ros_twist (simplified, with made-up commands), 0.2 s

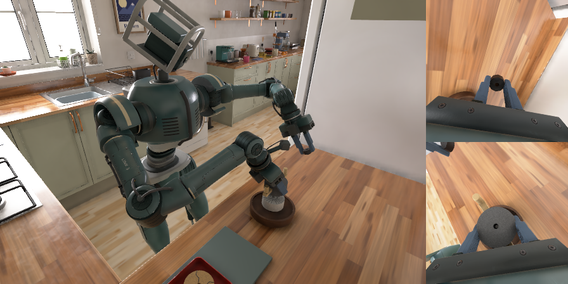R 481 65 120, 21 52 -83, 93 -38 0, 66. L 487 276 162, 55 6 -83, 83 10 55, 29. Base. Camera 738 -526 596, -59 66 -47, 74 67 0

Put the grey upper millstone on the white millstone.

right_twist: {linear: {x: 0.000, y: 0.000, z: -0.067}, angular: {x: 0.00, y: 0.00, z: 0.00}}
right_gripper: {position: 0.056}
left_twist: {linear: {x: 0.000, y: 0.000, z: 0.000}, angular: {x: 0.00, y: 0.00, z: 0.00}}
left_gripper: {position: 0.000}
cmd_vel: {linear: {x: 0.000, y: 0.000}, angular: {z: 0.00}}
